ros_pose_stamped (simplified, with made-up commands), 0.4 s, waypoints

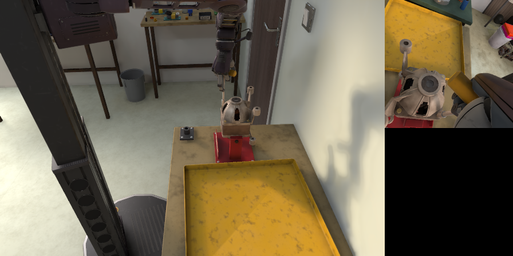R 477 -47 277, 33 13 -94, -71 -62 -34, 55, tips 11 -11 103, 17 34 55, 4 81 105, -8 29 52, -16 26 51. Base. Camera 53 -822 767, 26 74 -62, 93 -36 -4
pose: {position: {x: 0.4767, y: -0.0467, z: 0.2775}, orientation: {x: -0.892, y: 0.415, z: -0.122, w: 0.132}}
gripper: {position: 0.0553}
thumb: {thumb_x: 0.0114, thumb_y: -0.0105, thumb_z: 0.1031}
index: {index_x: 0.0175, index_y: 0.0337, index_z: 0.0546}
middle: {middle_x: 0.0035, middle_y: 0.0811, middle_z: 0.1052}
ring: {ring_x: -0.0080, ring_y: 0.0289, ring_z: 0.0517}
little: {little_x: -0.0157, little_y: 0.0262, little_z: 0.0510}
base: {forward: 0.0000, left: 0.0000, turn_left: 0.000}

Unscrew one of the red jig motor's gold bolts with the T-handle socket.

pose: {position: {x: 0.4683, y: -0.0676, z: 0.2782}, orientation: {x: -0.608, y: 0.773, z: -0.171, w: 0.063}}
gripper: {position: 0.0567}
thumb: {thumb_x: 0.0115, thumb_y: -0.0103, thumb_z: 0.1027}
index: {index_x: 0.0178, index_y: 0.0359, index_z: 0.0517}
middle: {middle_x: 0.0035, middle_y: 0.0814, middle_z: 0.1053}
ring: {ring_x: -0.0086, ring_y: 0.0318, ring_z: 0.0501}
little: {little_x: -0.0144, little_y: 0.0257, little_z: 0.0503}
base: {forward: 0.0000, left: 0.0002, turn_left: 0.000}
